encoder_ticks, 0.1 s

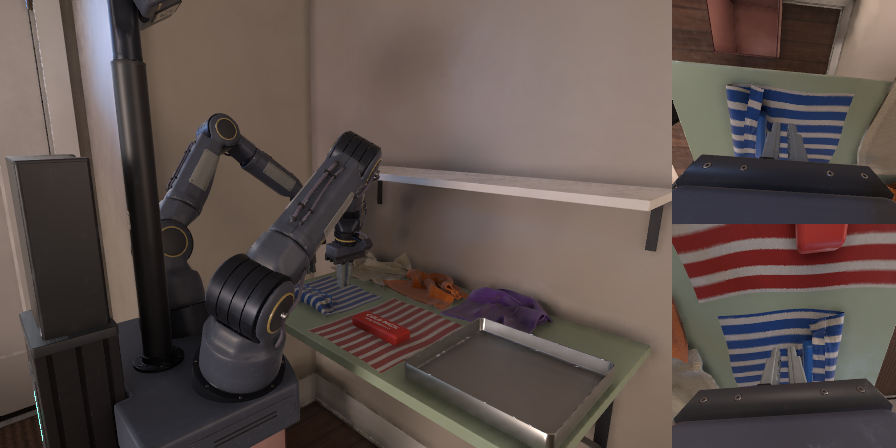R joints -23 60 13 73 -28 58 -42, 513 84 63, 1 10 -99, -100 0 -1, 10. L joints 5 38 0 91 -18 51 -83, 512 239 63, 0 -10 -99, 100 1 0, 10. Torso joints 459. Base. Camera -248 -771 489, 64 74 -22, 76 -65 -1
1785,2730,2197,2880,1726,2708,1569,10,2102,2476,2049,3083,1839,2633,1106,10,459,0,0,2048

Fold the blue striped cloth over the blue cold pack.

1767,2703,2201,2953,1731,2660,1610,10,2104,2435,2057,3166,1847,2594,1115,10,459,0,0,2048
